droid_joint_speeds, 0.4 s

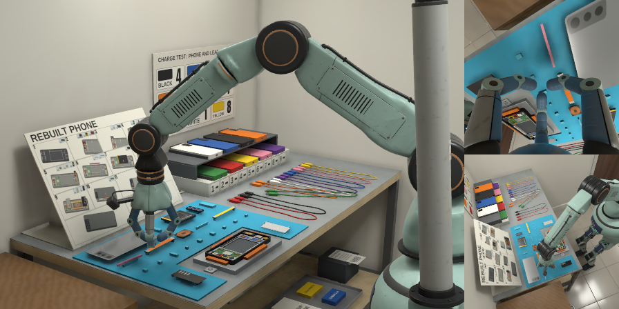R joints -19 43 81 -6 49 79, 544 182 46, 1 -4 -100, 55 -83 4, 18, tips 0 -17 133, 15 9 133, -15 9 132. Torso joints 290. Base. Camera -320 1192 614, 53 -81 -26, -84 -55 1

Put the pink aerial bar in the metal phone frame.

[-0.04, 0.21, -0.44, 0.12, 0.22, 0.38, 0.87, 0.000, 0.000, 0.000, 0.000, 0.000, 0.000, 0.000, 0.000, 0.000, 0.000, 0.000, 0.000, 0.000]
